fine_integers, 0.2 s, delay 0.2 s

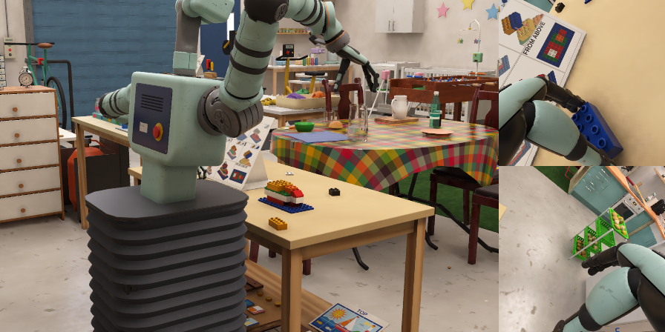R 372 -310 434, 0 0 -100, 91 -42 0, 81, tips 13 -10 103, 18 89 104, 3 90 105. L 343 548 22, 0 -1 -100, -81 59 0, 72, tips 13 4 105, 18 -79 107, 4 -83 105. Base. Camera -724 -1472 563, 54 82 -21, 83 -55 0
37192,-30973,43390,26500,16856,-29,8060,1264,-1038,10329,1779,8901,10427,341,8964,10527,34293,54820,2197,14175,-27999,96,7182,1274,351,10506,1763,-7926,10704,378,-8256,10544,0,0,0

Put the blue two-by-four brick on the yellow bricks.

37189,-30979,43390,26505,16858,-18,8060,1258,-1031,10331,1785,8895,10429,337,8960,10529,34285,54825,1789,14185,-28015,66,6800,1278,8,10497,1762,-8727,10504,380,-7465,10549,11,16,-5
